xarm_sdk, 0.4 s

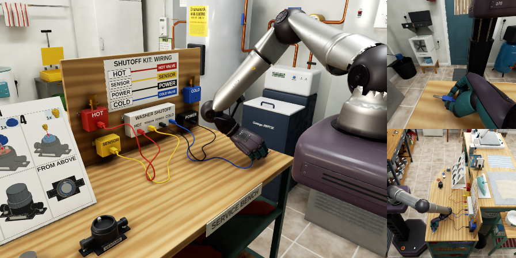R 390 -188 25, -12 -63 -76, -98 19 0, 1, tips 15 34 124, 16 57 125, 7 43 72, -10 40 63, -21 39 57. Base. Camera -41 624 467, 64 -68 -37, -72 -69 2
arm.set_servo_cartesian([389.6, -187.8, 24.7, -180.0, -40.1, -101.0])
arm.set_gripper_position(6)
arm.move_thumb(15.3, 34.4, 124.2)
arm.move_index(16.0, 56.7, 125.4)
arm.move_middle(6.6, 43.3, 71.7)
arm.move_ring(-10.1, 40.0, 63.2)
arm.move_little(-21.4, 39.3, 57.0)
base.move(0.0, 0.0, 0.0)

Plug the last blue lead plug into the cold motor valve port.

arm.set_servo_cartesian([421.2, -190.5, 91.2, -180.2, -39.9, -82.3])
arm.set_gripper_position(0)
arm.move_thumb(16.4, 42.3, 122.2)
arm.move_index(17.5, 48.3, 122.4)
arm.move_middle(6.4, 43.4, 66.8)
arm.move_ring(-10.0, 40.0, 59.8)
arm.move_little(-20.6, 40.0, 54.3)
base.move(0.1, 0.1, 0.0)
